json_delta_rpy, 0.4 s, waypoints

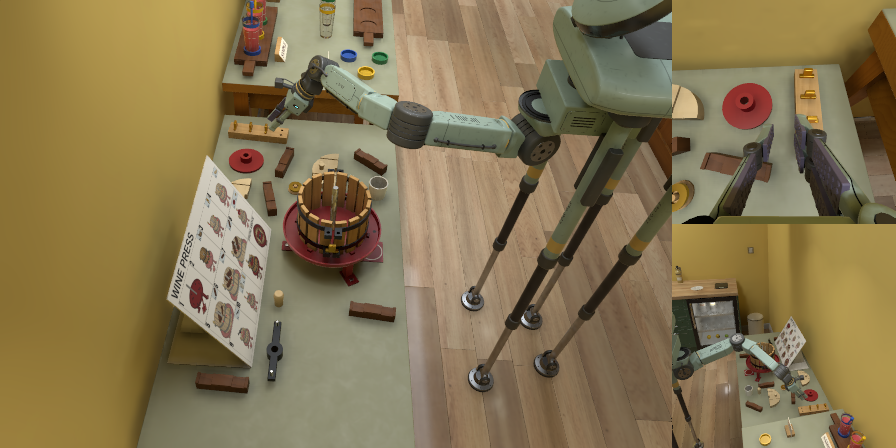R 923 -213 104, 57 -4 -82, -6 -100 1, 26. Base. Camera 774 1156 1180, -3 -67 -74, -100 -2 6

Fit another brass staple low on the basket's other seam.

{"arm": {"position": {"x": 0.1, "y": 0.1, "z": -0.1}}, "base": {"forward": -13.3, "left": -41.9, "turn_left": 0.0}}
